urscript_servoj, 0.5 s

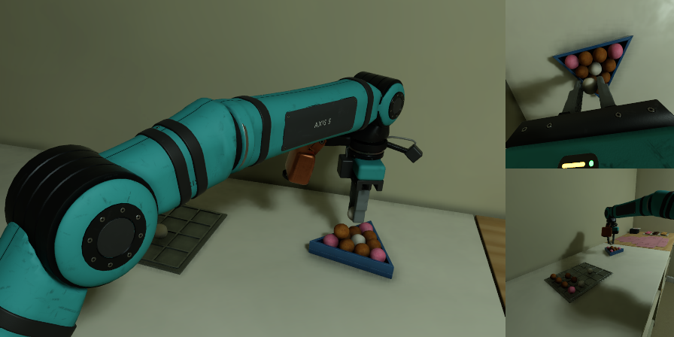R joints 9 35 58 0 87 -136, 982 -153 86, 0 0 -100, -80 -59 0, 27. Camera 166 -444 558, 76 50 -42, 56 -83 5
servoj([0.1656, 0.6155, 1.0064, 0.0024, 1.5151, -2.3738])
rq_move(193)

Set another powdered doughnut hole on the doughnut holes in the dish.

servoj([0.1652, 0.6172, 1.0540, 0.0028, 1.4677, -2.3734])
rq_move(165)
